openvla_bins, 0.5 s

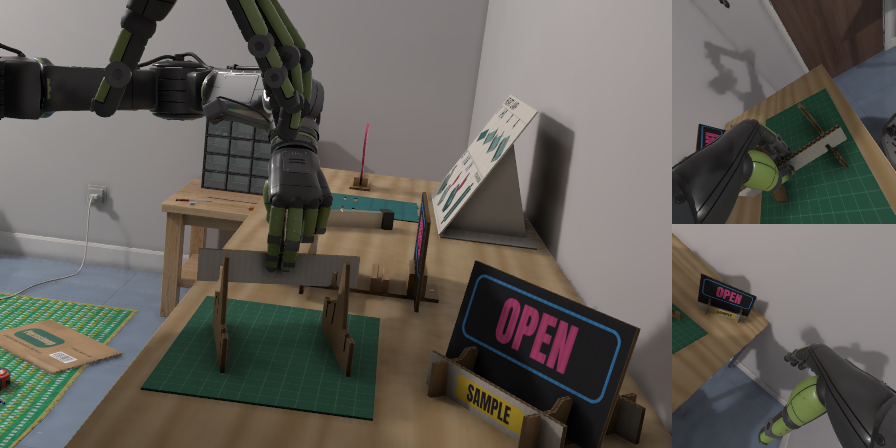R -90 -75 581, -11 97 23, 99 10 8, 96, tips 15 -12 123, 21 106 124, 4 106 125, -13 107 122, -28 104 102. L -71 44 1103, -10 98 18, -19 -20 96, 1, tips 15 -38 124, 23 -54 126, 6 -54 125, -10 -42 56, -22 -42 51. Base. Camera 392, 11 -97 -22

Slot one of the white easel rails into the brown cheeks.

128 128 128 128 128 128 255 128 128 128 128 128 128 128 128 128 128 128 128 128 128 128 127 134 129 128 128 128 0 128 128 128 128 128 128 128 128 128 128 128 128 128 128 128 128 128 128
